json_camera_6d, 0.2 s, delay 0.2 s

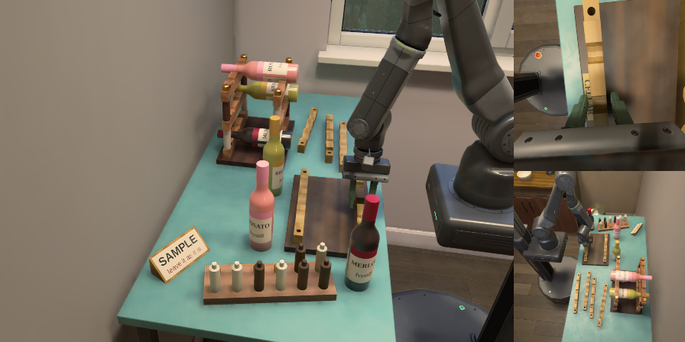R 266 83 1152, -4 92 38, -99 -9 11, 36. Base. Camera 757, 1 -83 -55
{"arm": {"position": [0.266, 0.083, 1.152], "rotation": [-0.137, 0.375, -0.917, -0.990, -0.088, 0.112], "gripper": 0.036}, "base": [0.000, 0.000, 0.000]}

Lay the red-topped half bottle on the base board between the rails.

{"arm": {"position": [0.266, 0.045, 1.122], "rotation": [-0.125, 0.308, -0.943, -0.991, -0.087, 0.103], "gripper": 0.036}, "base": [0.000, 0.000, 0.000]}
